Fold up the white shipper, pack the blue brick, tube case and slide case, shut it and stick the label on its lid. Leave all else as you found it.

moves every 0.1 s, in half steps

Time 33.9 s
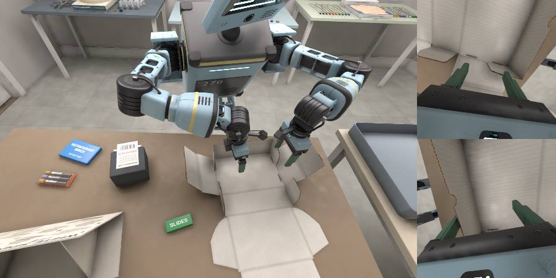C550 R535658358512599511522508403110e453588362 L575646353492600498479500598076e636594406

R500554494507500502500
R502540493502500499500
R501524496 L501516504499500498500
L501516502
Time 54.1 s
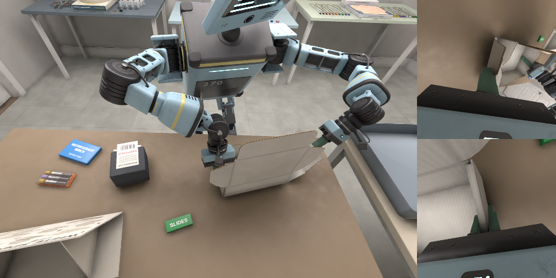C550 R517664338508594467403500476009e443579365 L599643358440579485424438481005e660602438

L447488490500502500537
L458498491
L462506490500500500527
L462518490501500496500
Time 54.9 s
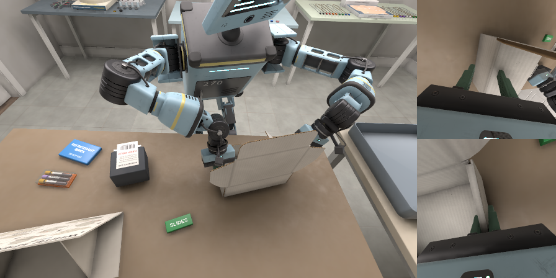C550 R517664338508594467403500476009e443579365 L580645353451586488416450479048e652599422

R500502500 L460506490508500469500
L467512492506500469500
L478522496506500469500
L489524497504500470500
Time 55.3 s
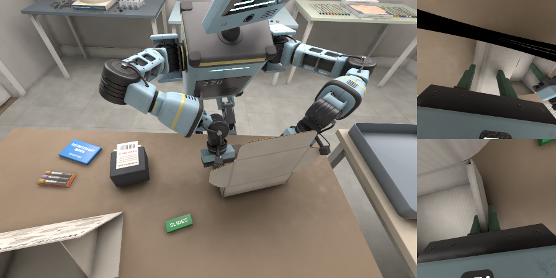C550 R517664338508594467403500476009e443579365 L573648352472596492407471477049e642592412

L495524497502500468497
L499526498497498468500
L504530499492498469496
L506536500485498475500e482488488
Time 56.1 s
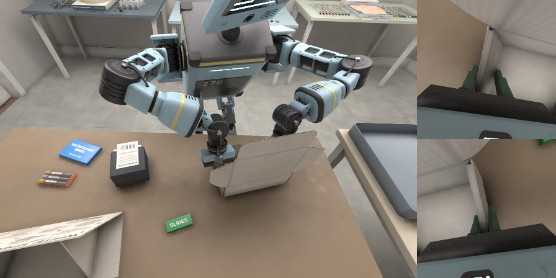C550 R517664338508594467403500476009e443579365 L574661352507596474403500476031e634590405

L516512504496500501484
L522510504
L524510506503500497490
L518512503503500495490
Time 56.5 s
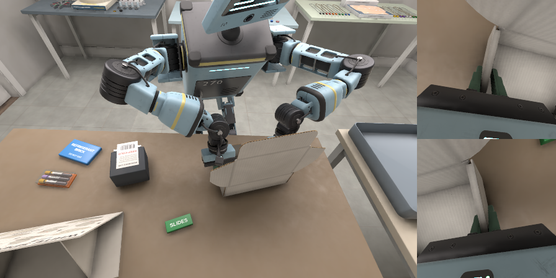C550 R518664339508594467403500476009e444579365 L576661352504596472403497476020e637590407

L511510503503500495490
L509510502503500495490
L504510501503500495493
L504510501503500497494
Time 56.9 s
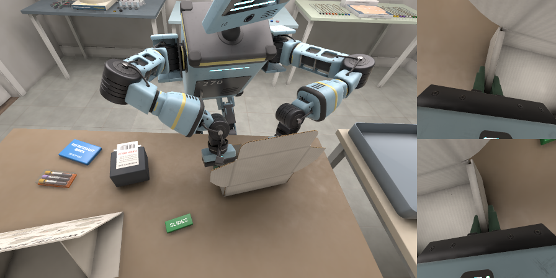C550 R518664339508594467403500476009e444579365 L577661353506596472403500476009e637590407

L502510499502500499495
hold
hold
L502514499490500492507
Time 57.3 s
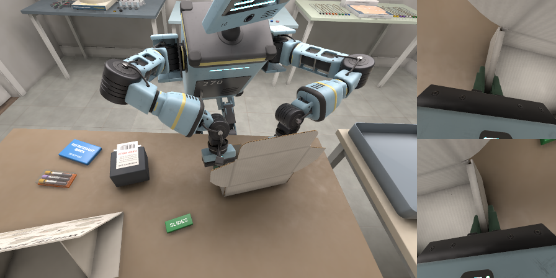C550 R518664339508594467403500476009e444579365 L577661353507596472403500476009e637590407

L504516501478500487500e495494497
L502522501477500485500
L503524503489500489500
L503528503495500491500
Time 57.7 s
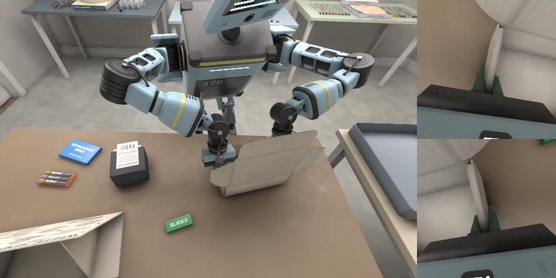C550 R517664339508594467403500476009e443579365 L577662352512590459403502476010e636589407

L503530503
L503532503
L503534503502498493510
L503534503502498493503
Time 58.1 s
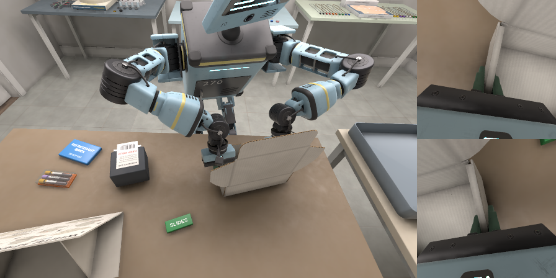C550 R517664339508594467403500476009e443579365 L577663352512590459403502476010e636590407

hold
L503534503
hold
hold
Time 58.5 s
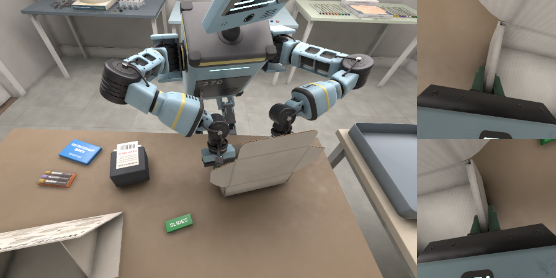C550 R517664339508594467403500476009e443579365 L577663352512591459403502476013e636590407

L503532503503500495500
L502516499507500502500
R499502496500500500536 L502502499510498508532
L503494495504498507500
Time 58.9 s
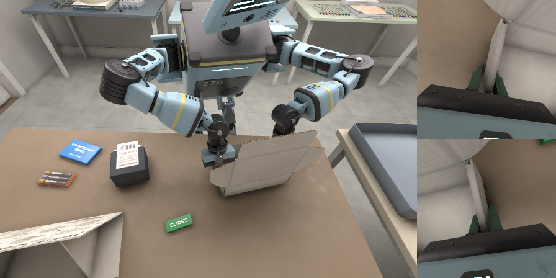C550 R517664338508594467403500476014e443579365 L577664353509594467403501476023e636590407

R499498498500500500540 L501492496499500502540
R500490500500500500540 L499488498498500501535
R500484500500500500529 L498484501
L500488500
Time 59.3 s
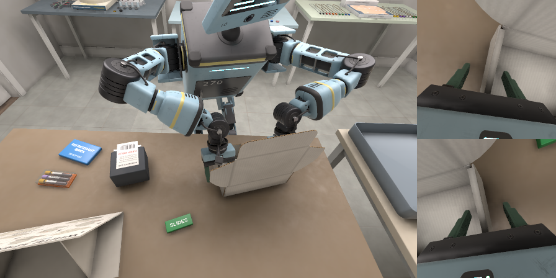C550 R517662338508594467403500476072e443578366 L577661353508594466403499476073e637589408

hold
R500500500
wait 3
R499500502
hold
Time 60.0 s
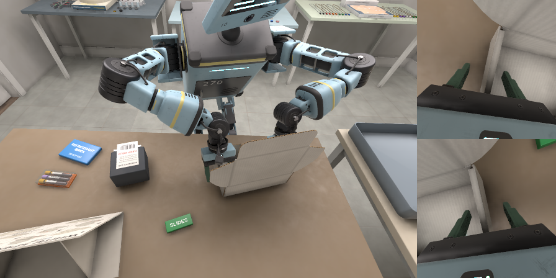C550 R517662338508594467403500476072e443578366 L577661353508594466403499476073e637589408

hold
hold
R500470500506500500503e498480507 L499478502504500501503
R500438500511500501507 L499452502509500502505
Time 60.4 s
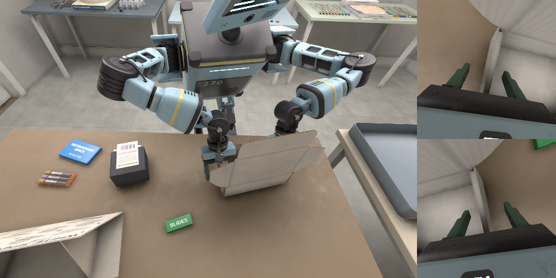C550 R517657338508595469403500476079e442576366 L577658353507595468403500476078e637588408

R492414502513498503500 L500428500511500503500e496458507
R479408506516496506503 L502420499515500502503
R447426510516490506500 L500420500513500503500
R417456516512482505503e414508528 L498434501511500503500
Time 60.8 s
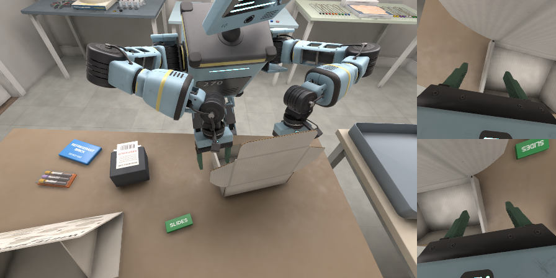C550 R509640340506598480404500470085e435570371 L577641353505597477403499476081e637580410

R398484522507480504500 L498464501
R392498521505478505500 L498488499
R392504521504478505500e401546546 L500500500502500499500
R392504521503478503505
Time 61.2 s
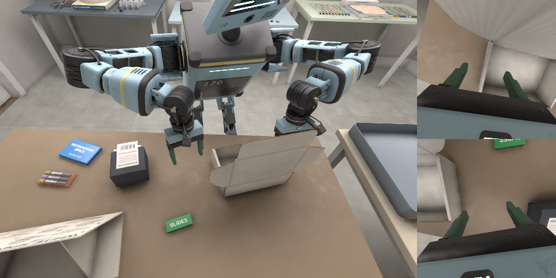C550 R486639345506599485411498455090e413577380 L577638353505598480403500476081e636578410

R390506522503478503500
R392504523504478505500
R392504523504478505500
R392504521505478505505 L502502499
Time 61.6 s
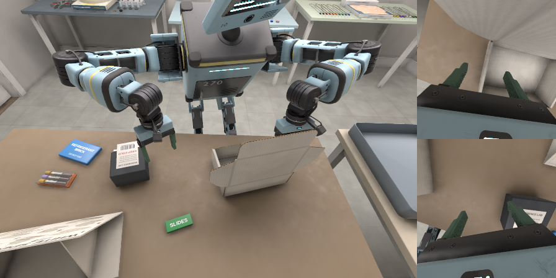C550 R465640349506599487419498442090e394586395 L577638353505598480403500476081e636578410

R390504522505478505500
R392504521503478503500
R394504521503480503500
R392504521504480505505
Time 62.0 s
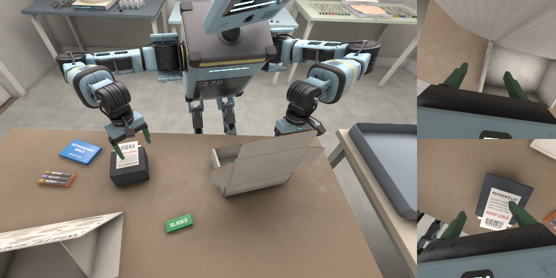C550 R438641355506600492431498428100e383596413 L577638353505598480403500476081e636578410

R390504522504478505500 L500500500
R392502521504478505503
R390502522504478505500
R390504522504478505500
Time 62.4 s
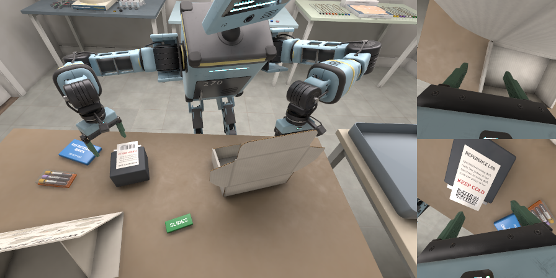C550 R415641359504600495444498417103e379604428 L577638353505598480403500476081e636578410

R390504522505478505500
R390502522505478505505
R392502521504478505500e496502538
R392502521504478505500e497496534
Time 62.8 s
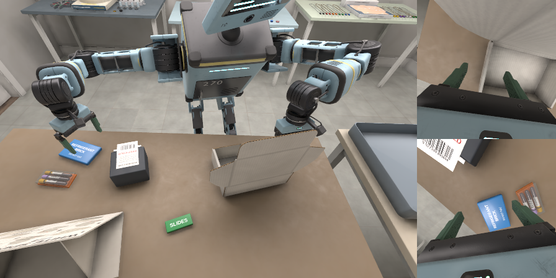C550 R391642364502600499458500409108e377607438 L577638353505598480403500476081e636578410

R400502519504480505500
R417502514501484504500
R450502507501490502500
R484500502501496502500
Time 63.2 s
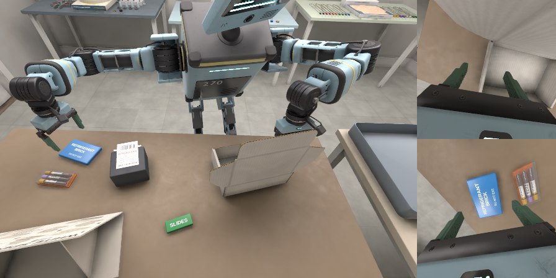C550 R376642367501600500468501405108e377606443 L577638353505598480403500476081e636578410

hold
hold
hold
hold
R498528501
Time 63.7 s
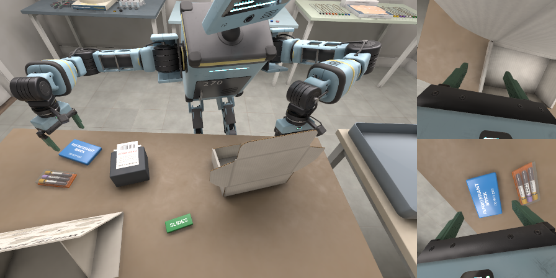C550 R376642367500600500468500405108e377606443 L577638353505598480403500476081e636578410

R495560504
R493582506e501512520
R493588506e501512512
R497576503e501506510
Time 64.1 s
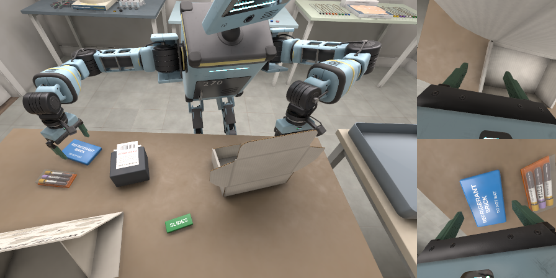C550 R375656368500600500468500405108e377608445 L577638353505598480403500476081e636578410

R499556502e501504502
R500530500e500502500
hold
R500500500500498500500
